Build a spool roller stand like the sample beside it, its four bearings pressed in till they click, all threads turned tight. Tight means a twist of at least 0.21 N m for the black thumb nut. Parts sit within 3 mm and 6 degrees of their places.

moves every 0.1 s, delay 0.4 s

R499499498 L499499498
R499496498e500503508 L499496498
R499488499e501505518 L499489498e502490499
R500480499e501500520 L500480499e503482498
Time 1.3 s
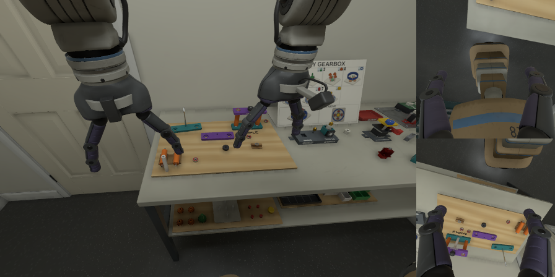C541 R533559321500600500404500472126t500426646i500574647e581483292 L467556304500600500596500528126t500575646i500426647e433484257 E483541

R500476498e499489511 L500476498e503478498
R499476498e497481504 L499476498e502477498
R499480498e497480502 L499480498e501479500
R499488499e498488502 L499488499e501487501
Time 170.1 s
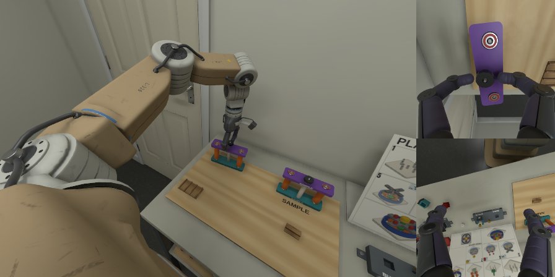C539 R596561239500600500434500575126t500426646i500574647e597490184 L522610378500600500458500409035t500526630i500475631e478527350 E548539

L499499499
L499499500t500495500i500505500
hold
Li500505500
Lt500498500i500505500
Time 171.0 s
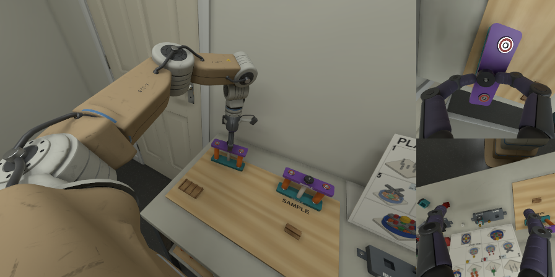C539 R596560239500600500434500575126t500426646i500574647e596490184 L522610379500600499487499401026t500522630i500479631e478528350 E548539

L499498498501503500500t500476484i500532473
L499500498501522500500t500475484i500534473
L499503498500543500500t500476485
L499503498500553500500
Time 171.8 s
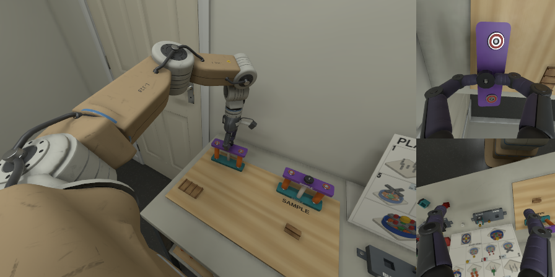C539 R596560239500600500434500575126t500426646i500574647e596490184 L522611379500600500448500415019t500519628i500483628e478528351 E548539

L499502498500556500500e501502500
L499502498500557500500e502506501
L499502498500557501500
L498502498500556501500e503504500
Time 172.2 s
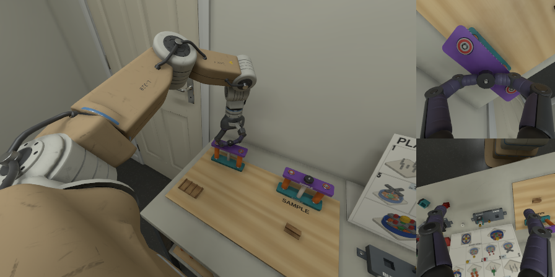C539 R596560239500600500434500575126t500426646i500574647e596490185 L522611379500600501402500479019t500519628i500483628e479524349 E548539

L498502498500555500500
L498502498500556500500e502502500
L498502498500557501500e503504500
L498502498500557501500
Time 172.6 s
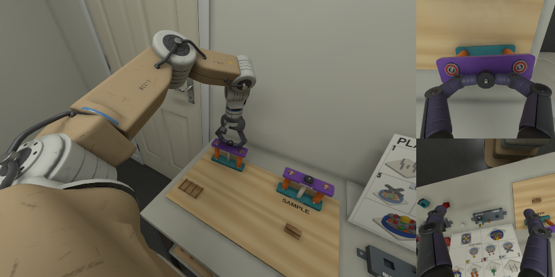C539 R596560239500600500434500575126t500426646i500574647e597490185 L522611379500600501418499558019t500519628i500483628e478523349 E548539

L498502498500556501500e502504500
L498502498500555501500
L498502498500556501500e503504500
L498502498500556500500
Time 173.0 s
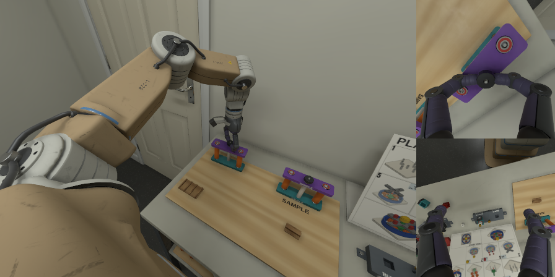C539 R596561239500600500434500575126t500426646i500574647e597490185 L522611379500600501487499599019t500519628i500483628e478524350 E548539

L498502498499555500500e502503500
L498502498500557501500e503505500
L498502499500556501500
L498502499500556500500e503503500
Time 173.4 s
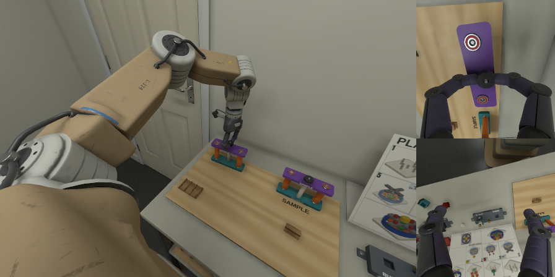C539 R596560239500600500434500575126t500426646i500574647e596490185 L522611379500600501563499578019t500519628i500483628e478523349 E548539

L498502499500556500500e502505501
L498502499500555500500
L498502499500555501500e504502499
L498502499500557501500
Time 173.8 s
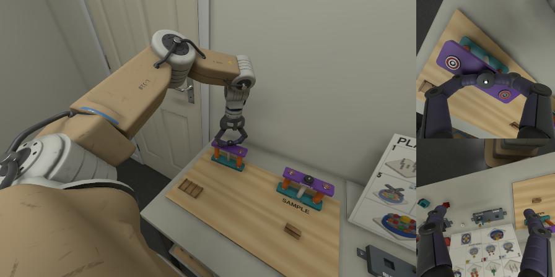C539 R596560239500600500434500575126t500426646i500574647e596490185 L522611379500600501600500506019t500519628i500483628e478523349 E548539

L499502499500553501500
L499502499500533500500
L498502499500513500500
hold
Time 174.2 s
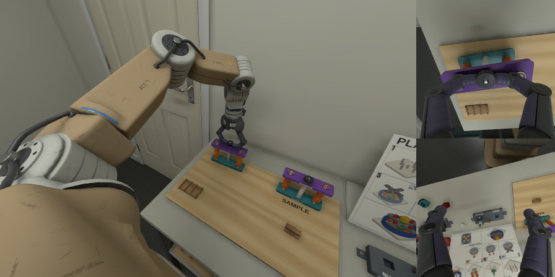C539 R596561239500600500434500575126t500426646i500574647e597490185 L522611379500600501573500432019t500519628i500483628e478523350 E548539

hold
L498500498
L498499498t500482490i500529482
L499499499t500494497i500512495
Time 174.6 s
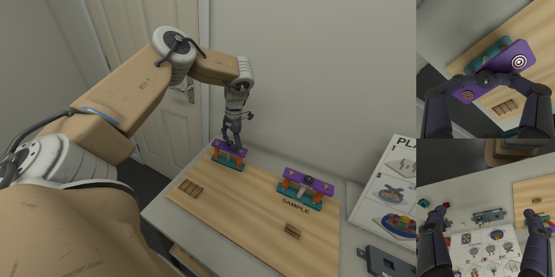C539 R596560239500600500434500575126t500426646i500574647e597490185 L522611379500600501540501408019t500519628i500483628e478522349 E548539

Lt500501500i500500501
Lt500503500i500498500
Lt500504500i500497499
Lt500506501i500494500
Li500493501
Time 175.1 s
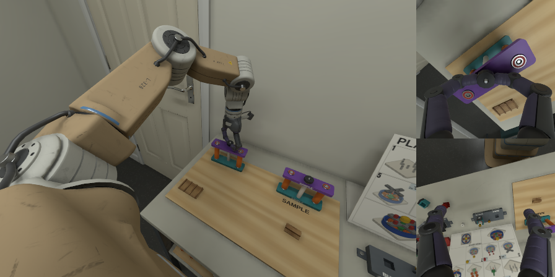C539 R596560239500600500434500575126t500426646i500574647e597490184 L522611379500600501540501408020t500520628i500483629e478521348 E548539

L499498498t500502501i500495501
Li500498501
hold
L499498499500496500500
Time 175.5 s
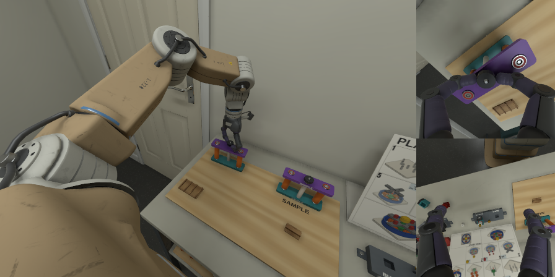C539 R596560239500600500434500575126t500426646i500574647e597490184 L522611379500600501540501409029t500524629i500479629e478521348 E548539

L499498499500477500500
L499499498500456500500
L499499498500447499500
L499499498500445499500
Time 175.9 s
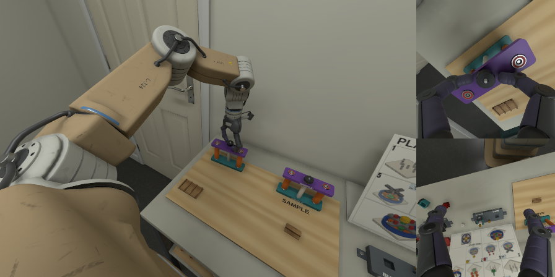C539 R596560239500600500434500575126t500426646i500574647e597490184 L522611379500600501541501409036t500527630i500474631e478521349 E548539

L499498498500445500500
L499498498500444500500
L499499498500443500500e503505500
L499499498500445500500e505499498
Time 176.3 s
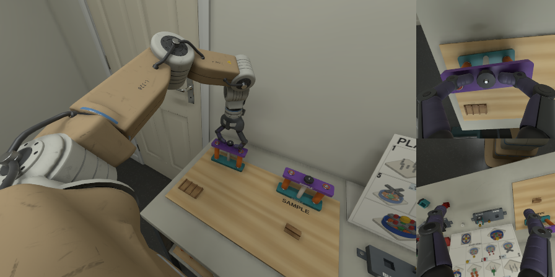C539 R596560239500600500434500575126t500426646i500574647e596490184 L522611379501600500587500450036t500527630i500474631e477524350 E548539

L500498498500445500500
L500497498500443500500e504502499
L499498498500444500500
L500498498500445500500e506501498
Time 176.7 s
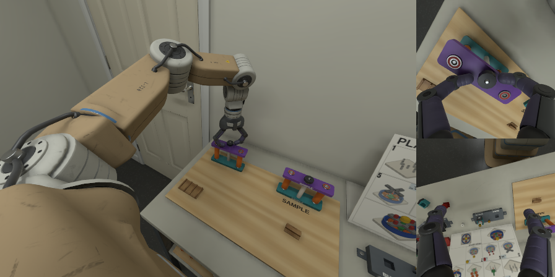C539 R596560239500600500434500575126t500426646i500574647e597490184 L521611378500600500596500529036t500527630i500474631e477527350 E548539

L499499498500444500500e504498498
L500498498500443500500
L500498499500444500500e503501499
L499499499500444500500
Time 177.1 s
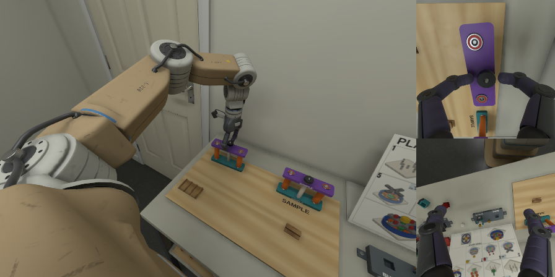C539 R596560239500600500434500575126t500426646i500574647e597490184 L522611378500600500543500590036t500527630i500474631e477527351 E548539

L499498499500444500500e503501499
L499499499500444500500e504499498
L500498499501443500500e504498498
L500498498500444500500
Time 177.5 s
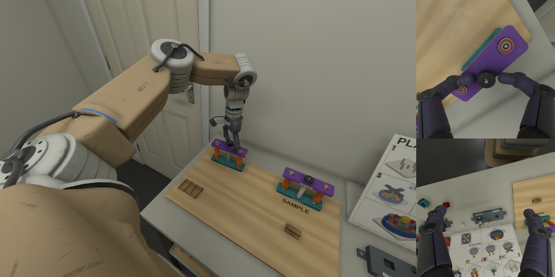C539 R596560239500600500434500575126t500426646i500574647e596490184 L522611378500600500463500593036t500527630i500474631e477527350 E548539

L499498498500445499500e504501499
L498499499500444500500e501499499
L498498499500443500500
L499498499500443499500e503500499
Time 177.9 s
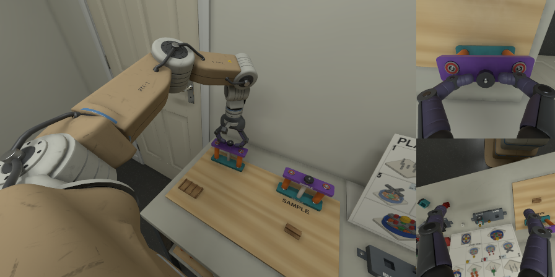C539 R596560239500600500434500575126t500426646i500574647e596490184 L522611379500600501407500536036t500527630i500474631e478526350 E548539

L499499499500443500500
L499498498501443500500e503501499
L499498498501444500500
L498498499500448499500
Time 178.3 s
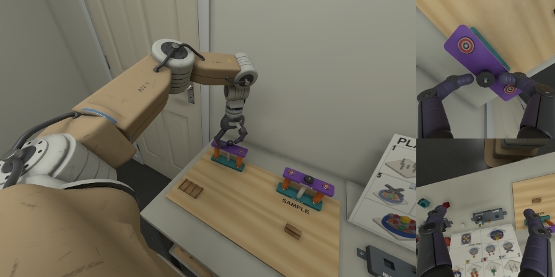C539 R596560239500600500434500575126t500426646i500574647e596490184 L522611379500600500410500457036t500527630i500474631e478527350 E548539

L498499498500466499500
L499499498500487500500
hold
hold
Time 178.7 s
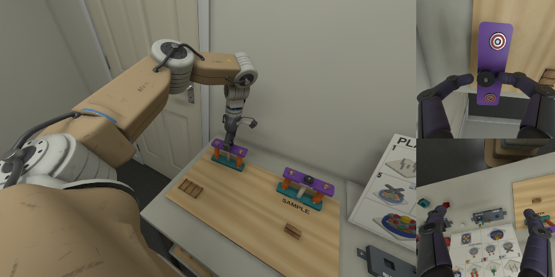C539 R596560239500600500434500575126t500426646i500574647e596490184 L522610379500600501470501405036t500527630i500474631e478527350 E548539

hold
L500498498
hold
hold
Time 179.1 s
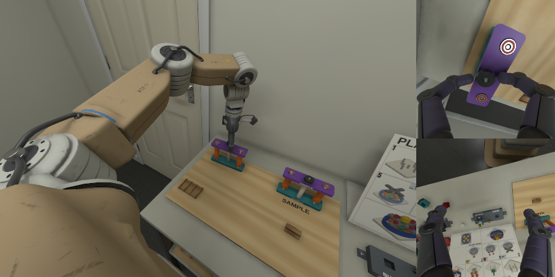C539 R596560239500600500434500575126t500426646i500574647e596490184 L522610379500600500490500401036t500527630i500474631e477529351 E548539

L499498499
hold
Lt500494500i500505500
hold
Li500505500
Li500505500
Lt500503500i500505500
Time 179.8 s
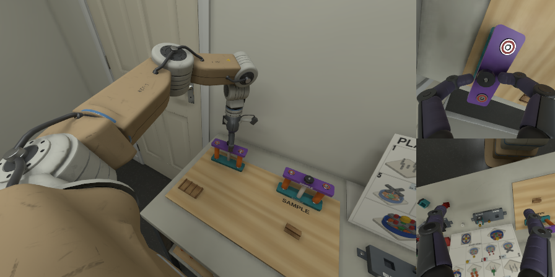C539 R596560239500600500434500575126t500426646i500574647e596490184 L522610379500600500490500401036t500527630i500474631e478528351 E548539

Lt500502500i500501500
Lt500491496i500515492
Lt500481489i500527480
L499499498500504500500t500476484i500534471
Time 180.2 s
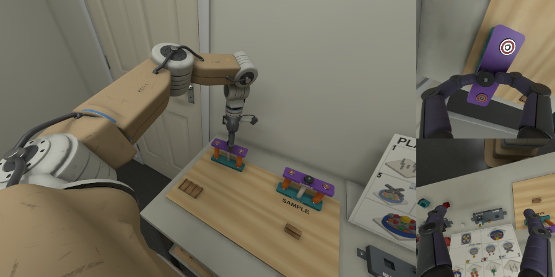C539 R596560239500600500434500575126t500426646i500574647e596490184 L522610379500600500490500401025t500521630i500480631e478528351 E548539

L499501498500522500500i500532473
L500503498500542500500t500476485i500534474e503495498
L500503498500553500500
L499502498500554500500
L499502498500554500500
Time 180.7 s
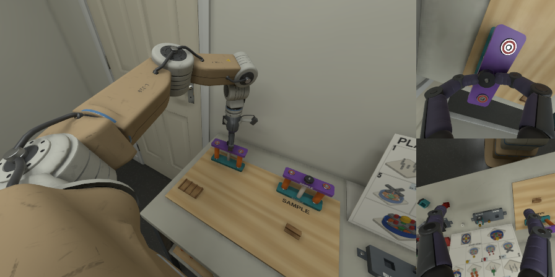C539 R596560239500600500434500575126t500426646i500574647e596490184 L522610379500600500488500401020t500520628i500484628e478529350 E548539

L499502498500555500500
L499502498500554500500
L499502498500554500500e503501499
L499502498500555500500
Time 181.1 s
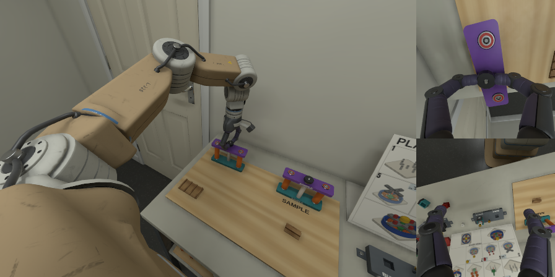C539 R596561239500600500434500575126t500426646i500574647e597490185 L522611379500600500428500431019t500519628i500483628e478526350 E548539

L499502498500555500500e503501499
L499502498500555500500e503504500
L499502498500553500500e502507501
L499502498500554500500
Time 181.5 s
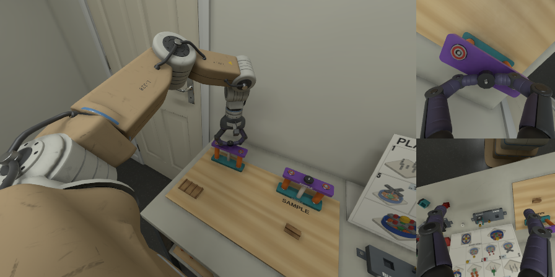C539 R596561239500600500434500575126t500426646i500574647e597490185 L522611379500600500400500504019t500519628i500483628e478524350 E548539

L499502498501554500500e504501499
L499502498501555500500e503503500
L499502498500555500500
L499502498500555501500e503505500
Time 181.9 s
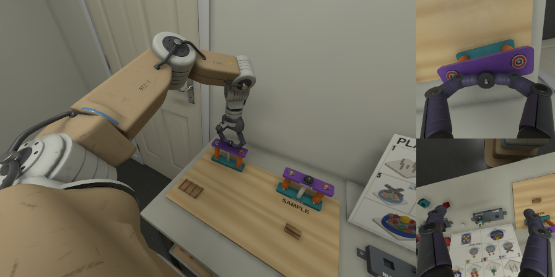C539 R596560239500600500434500575126t500426646i500574647e597490185 L522611379501600500433500574019t500519628i500483628e478524350 E548539

L498502498500555501500
L499502498500555500500e502503500
L499502498500551500500
L499502498500534500500e504505500
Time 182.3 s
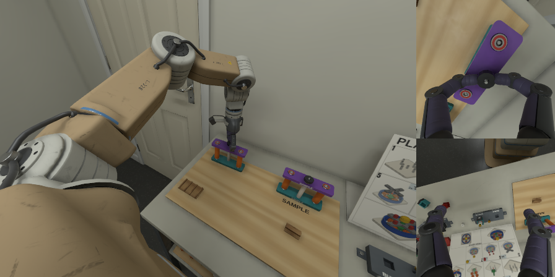C539 R596561239500600500434500575126t500426646i500574647e597490185 L522611379501600500505500600019t500519628i500483628e478523349 E548539

hold
hold
hold
Li500534476
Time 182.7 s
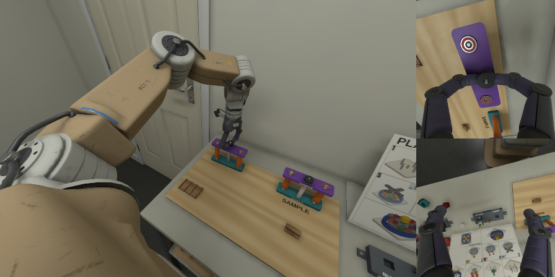C539 R596560239500600500434500575126t500426646i500574647e597490185 L522611379501600500574499567019t500519628i500483628e478523349 E548539

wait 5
L499502498500485500500
L499502498500469500500
L499502498500459500500
L499502498500454500500
L499502498500451500500
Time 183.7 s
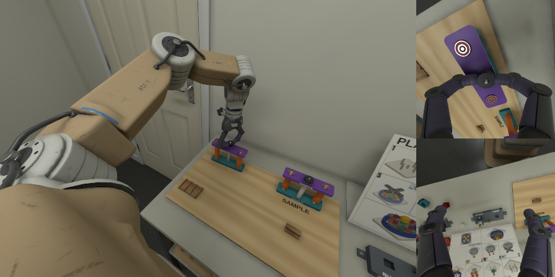C539 R596560239500600500434500575126t500426646i500574647e597490185 L522611379501600500581499559019t500519628i500483628e478524350 E548539

L499502498499451500500e505504499
L499502498499452500500
L499502498500455501500e504502499
L499502498500471500500
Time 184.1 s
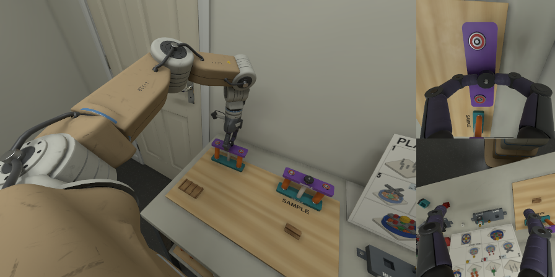C539 R596560239500600500434500575126t500426646i500574647e597490185 L522611379501600501540499592019t500519628i500483628e477527351 E548539

hold
hold
hold
L499500498t500479487i500532480
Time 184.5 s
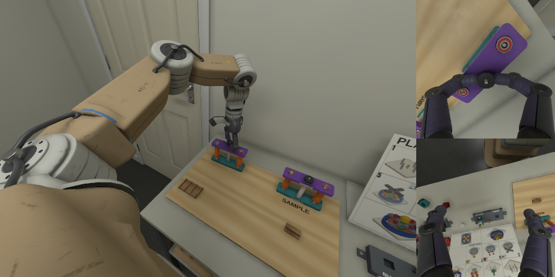C539 R596560239500600500434500575126t500426646i500574647e597490185 L522611378500600500473500596019t500519628i500483628e478527351 E548539

L499499498t500484491i500525487
L499499498t500494498i500510497
Lt500501500i500501500
Lt500503499i500498499
Lt500504500i500497499
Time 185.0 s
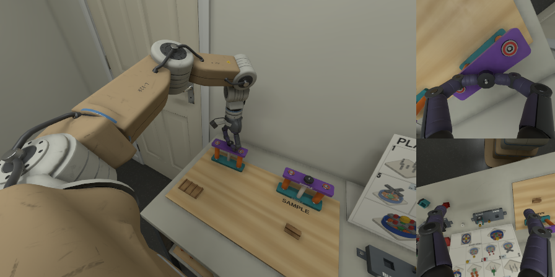C539 R596561239500600500434500575126t500426646i500574647e597490185 L522611378501600500464500593019t500519628i500483628e477527351 E548539

Lt500513502i500484502
L499499499500499500500t500515505i500482503
Lt500508503i500488503
hold
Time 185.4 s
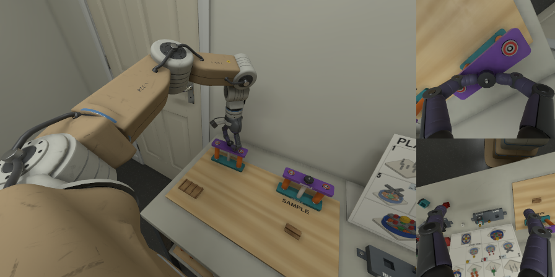C539 R596560239500600500434500575126t500426646i500574647e597490184 L522611378501600500464500593025t500523628i500481629e477527351 E548539

hold
L499500498500503500500t500500501i500499501
L498500498500517500500
L498500499500531500500
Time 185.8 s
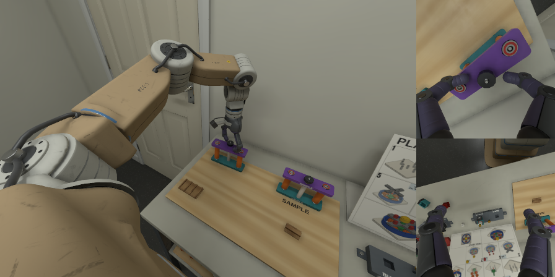C539 R596560239500600500434500575126t500426646i500574647e597490184 L522611378501600500463500593052t500535632i500466632e477527351 E548539

L499500499500539500500
L497500499501541501500i500499502
L488499501501542500500
L481499502500538500500
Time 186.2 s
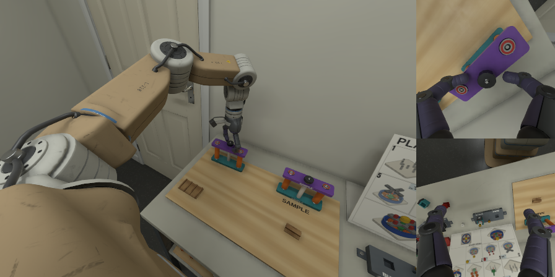C539 R596560239500600500434500575126t500426646i500574647e597490184 L522611378501600500479500598052t500534632i500466632e477527350 E548539

L485500502500524500500i500500501
L494502500500509500500i500501499
L498505499
L499507498t500495497i500505497
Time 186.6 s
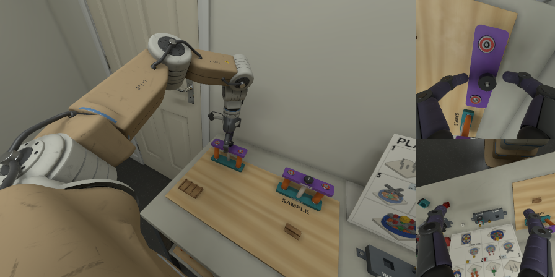C539 R596561239500600500434500575126t500426646i500574647e596490185 L519611379500600500537500593053t500534633i500465633e476524350 E548539

Li500505498
Li500505498
Lt500502501
Lt500504502i500505500
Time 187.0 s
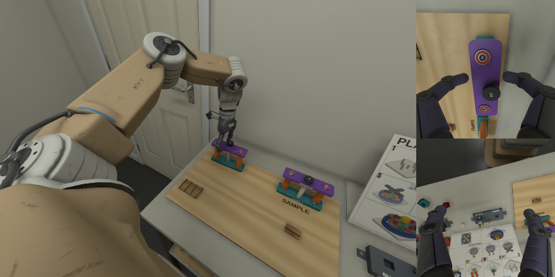C539 R596560239500600500434500575126t500426646i500574647e597490184 L517613379500600500550500587051t500534633i500466633e473524351 E548539

L500499499i500505500
L500499499t500501500i500501500
Lt500492497i500510496
Lt500484494i500519490
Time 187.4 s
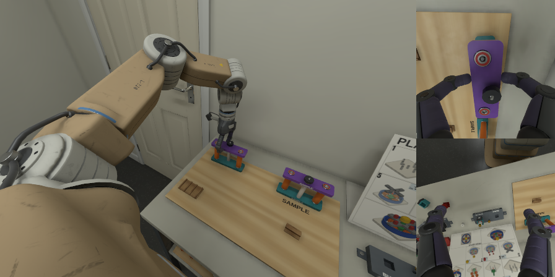C539 R596560239500600500434500575126t500426646i500574647e597490184 L517614379500600500550500587044t500532631i500471631e473525351 E548539

Lt500481492i500526485
hold
L499502498t500480491i500528486
L499506498i500527486
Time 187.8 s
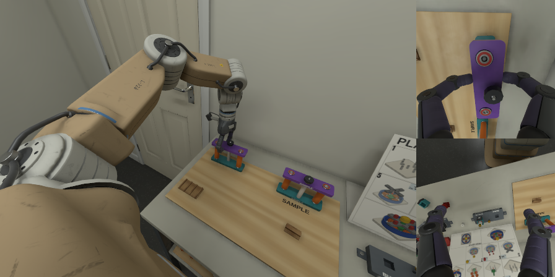C539 R596560239500600500434500575126t500426646i500574647e597490184 L517614379500600500550500587039t500531631i500475630e473525351 E548539

L499505499t500481492
L499505499500499500500
L499505498500493500500
L499504497500487501500
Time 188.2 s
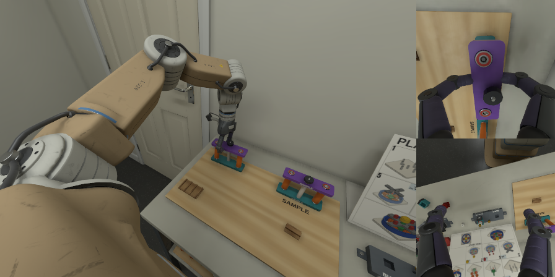C539 R596560239500600500434500575126t500426646i500574647e597490184 L517615379500600500550500587037t500529630i500475629e473525352 E548539

L499504497500490501500
hold
L498504498
L498504498499499500500
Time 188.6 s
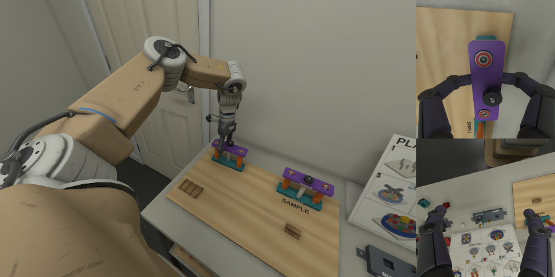C539 R596561239500600500434500575126t500426646i500574647e597490185 L517615379501600500544499590037t500529629i500475629e473526352 E548539

hold
hold
L498504498500498501500
L498504498500497501500
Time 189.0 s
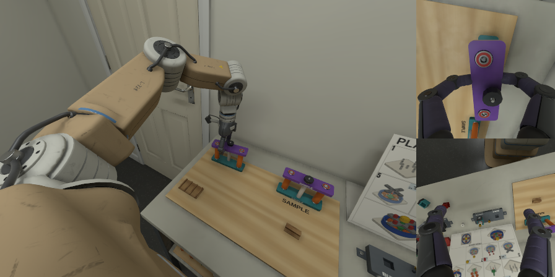C539 R596561239500600500434500575126t500426646i500574647e597490185 L517615379501600501539499592037t500529629i500475629e473526352 E548539

hold
hold
L498503499500500500500
L498502499500502500500
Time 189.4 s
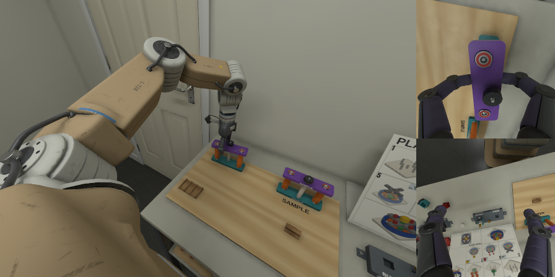C539 R596561239500600500434500575126t500426646i500574647e597490185 L517615379501600500537499593037t500529629i500475629e473526352 E548539

L498499499
L498497499t500486495i500522491
Lt500495499i500509498
Lt500501500i500501500
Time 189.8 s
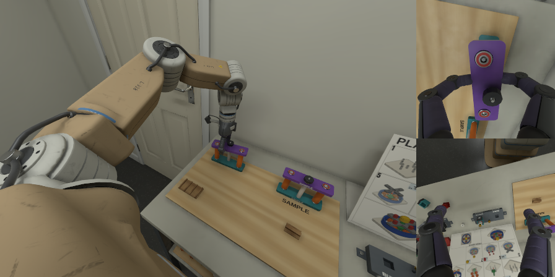C539 R596561239500600500434500575126t500426646i500574647e597490185 L517615379501600501537499593037t500529629i500475629e472526352 E548539

Lt500503499i500498499
Lt500504501i500496499
Lt500504503i500492502
Li500492503
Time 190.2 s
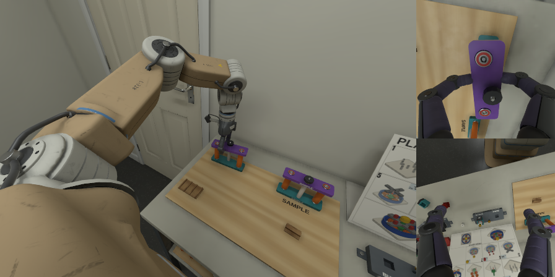C539 R596560239500600500434500575126t500426646i500574647e597490184 L517615379501600500539499592038t500530630i500475630e472526352 E548539

L500498498t500500501i500496503
L500497498i500499501
L500492498
L500487499
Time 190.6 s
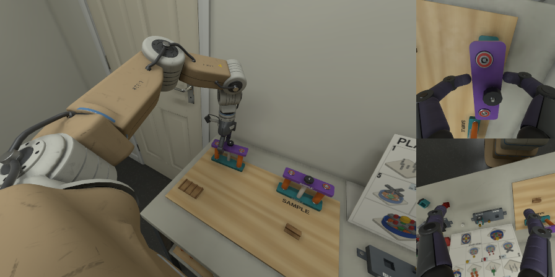C539 R596560239500600500434500575126t500426646i500574647e597490184 L517615379500600500538499592049t500535632i500469631e472526352 E548539

L505487499
L510490498500496500500t500495498i500505498
L513496498500479500500
L512500498500460500500i500505498
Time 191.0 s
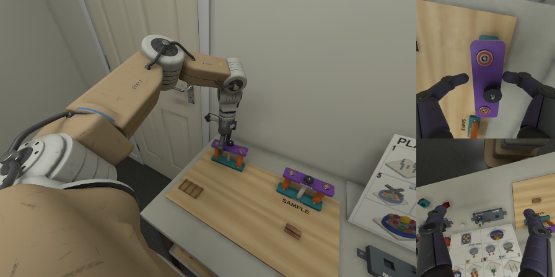C539 R596560239500600500434500575126t500426646i500574647e597490184 L517613379501600500538499592051t500534632i500466633e472525352 E548539

L507500498500450500500i500505499
L502499498500450500500t500497500i500504500e508505498
L499499499500450500500t500495499i500502499e505500498
L499499499500449500500t500492498i500506498
